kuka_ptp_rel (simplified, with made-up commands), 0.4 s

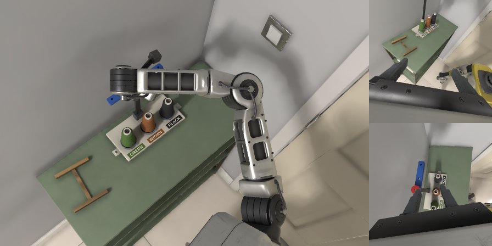R joints 132 54 -121 83 -95 113 118, 448 -457 325, -8 -51 -85, -98 18 -1, 48. L joints 56 36 -29 108 -77 90 -28, 409 74 277, -5 -79 -62, -100 3 4, 110. Torso joints 436. Camera 270 7 1179, 4 -41 -91, -94 -31 10

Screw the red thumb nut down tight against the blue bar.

R: PTP_REL {A1 7.05, A2 5.23, A3 -2.79, A4 18.28, A5 -2.02, A6 1.82, A7 0.67}
